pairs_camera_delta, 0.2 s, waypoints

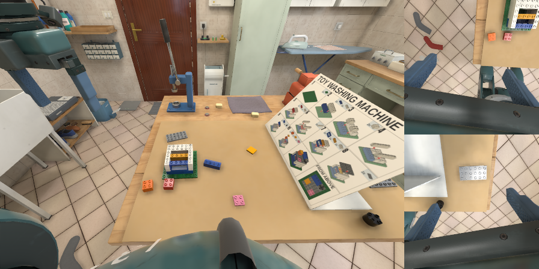R 616 2 380, 0 75 67, 97 -16 18, 110. L -274 -66 301, 0 75 66, 99 11 -12, 110. Base. Camera 487, 0 -75 -66

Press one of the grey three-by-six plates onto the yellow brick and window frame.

R: position x=+8 y=+43 z=+36 rotation rx=+0.0 ry=+2.6 rz=+2.3 | L: position x=+0 y=+0 z=+0 | base forward=+0 left=+0 turn_left=+0.0
